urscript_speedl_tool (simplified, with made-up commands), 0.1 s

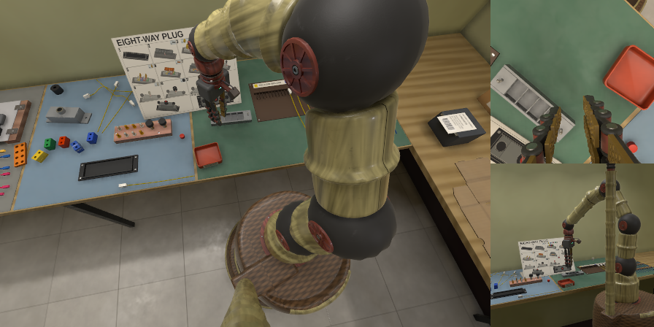R -90 621 477, 1 100 1, -61 1 -79, 28. Base. Camera 736, 0 91 42, 100 0 0

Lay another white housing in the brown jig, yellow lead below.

speedl(in_tool([-0.088, 0.223, 0.000, 0.03, -0.01, -0.47]), a=5)
rq_move(201)
set_base([0.000, 0.000, 0.00])
